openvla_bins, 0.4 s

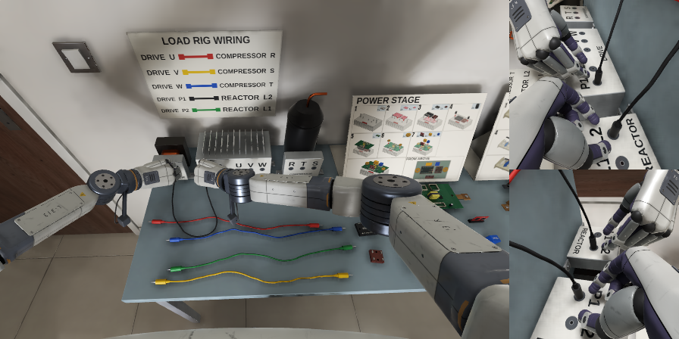R -145 12 789, -5 -19 98, -100 -6 -6, 12, tips 15 28 124, 15 66 125, 7 43 72, -10 40 63, -22 40 58. L -271 11 787, 0 -19 98, -99 11 3, 12, tips 16 -27 125, 15 -66 125, 7 -43 72, -10 -40 63, -21 -39 57. Base. Head 0 52. Camera 707, 0 -61 -79

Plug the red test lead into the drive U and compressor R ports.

140 130 120 128 134 136 31 128 128 128 128 128 128 128 128 129 128 128 129 128 128 129 128 129 122 128 118 118 32 128 128 128 128 128 128 127 128 129 128 128 129 128 128 129 128 128 128 128 128
